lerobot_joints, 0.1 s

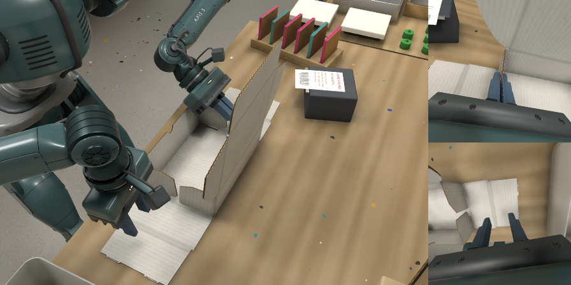R joints 100 52 -92 100 -80 87 -140, 477 -225 103, 5 13 -99, 14 -98 -12, 36. L joints 96 36 -113 128 26 -82 107, 489 118 52, 82 2 -57, 3 -100 0, 2. Torso joints 294. Base. Camera 777 -486 660, -35 61 -71, 87 50 0
{"right_j1.pos": 99.9, "right_j2.pos": 51.9, "right_j3.pos": -92.4, "right_j4.pos": 99.8, "right_j5.pos": -79.9, "right_j6.pos": 86.9, "right_j7.pos": -140.0, "right_grip.pos": 32, "left_j1.pos": 95.8, "left_j2.pos": 36.5, "left_j3.pos": -113.2, "left_j4.pos": 128.0, "left_j5.pos": 25.7, "left_j6.pos": -82.3, "left_j7.pos": 107.3, "left_grip.pos": 2, "t1.pos": 293.9, "forward.pos": 0.0, "left.pos": 0.0, "turn_left.pos": 0.0}

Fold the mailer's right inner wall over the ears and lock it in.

{"right_j1.pos": 96.0, "right_j2.pos": 53.7, "right_j3.pos": -94.8, "right_j4.pos": 95.7, "right_j5.pos": -80.3, "right_j6.pos": 86.3, "right_j7.pos": -149.1, "right_grip.pos": 32, "left_j1.pos": 94.7, "left_j2.pos": 35.8, "left_j3.pos": -114.4, "left_j4.pos": 127.0, "left_j5.pos": 24.0, "left_j6.pos": -82.0, "left_j7.pos": 107.7, "left_grip.pos": 0, "t1.pos": 292.8, "forward.pos": 0.0, "left.pos": 0.2, "turn_left.pos": 0.0}
